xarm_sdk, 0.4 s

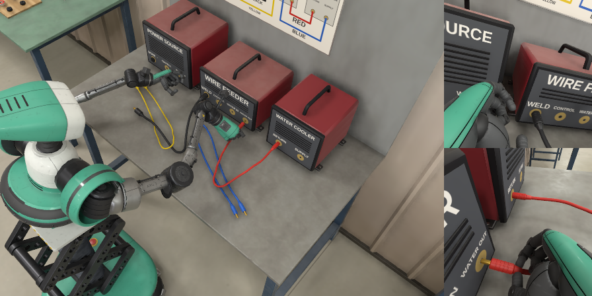R 732 -226 32, 56 5 -83, -8 -99 -11, 1, tips 16 34 106, 19 55 108, 7 45 64, -10 43 57, -22 42 51. L 699 77 114, 31 -76 -57, -95 -26 -16, 25, tips 16 -19 107, 17 -74 108, 6 -44 75, -10 -40 66, -22 -39 60. Base. Camera -186 -925 1398, 47 40 -79, 67 -74 2
right.set_servo_cartesian([732.2, -226.4, 31.7, -172.2, -33.4, -8.7])
right.set_gripper_position(6)
right.move_thumb(16.4, 34.3, 106.4)
right.move_index(19.1, 55.1, 108.0)
right.move_middle(6.6, 44.8, 63.6)
right.move_ring(-10.2, 42.5, 56.7)
right.move_little(-22.3, 41.5, 51.5)
left.set_servo_cartesian([698.9, 77.2, 113.8, -164.4, -53.6, -87.2])
left.set_gripper_position(219)
left.move_thumb(16.0, -19.1, 106.7)
left.move_index(16.6, -73.9, 107.7)
left.move_middle(6.0, -43.8, 74.7)
left.move_ring(-10.1, -40.1, 65.8)
left.move_little(-21.8, -39.5, 59.6)
base.move(0.0, 0.0, 0.0)

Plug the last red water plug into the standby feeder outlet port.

right.set_servo_cartesian([733.0, -224.2, 42.1, -172.2, -30.5, -7.0])
right.set_gripper_position(0)
right.move_thumb(18.7, 44.0, 102.0)
right.move_index(20.4, 45.7, 103.2)
right.move_middle(6.6, 44.8, 62.6)
right.move_ring(-10.2, 43.5, 55.7)
right.move_little(-21.3, 41.3, 51.1)
left.set_servo_cartesian([699.3, 77.3, 113.4, -164.4, -53.6, -87.2])
left.set_gripper_position(216)
left.move_thumb(16.4, -19.5, 106.3)
left.move_middle(6.0, -43.3, 74.7)
left.move_little(-21.3, -39.7, 59.9)
base.move(0.3, 0.0, 0.0)
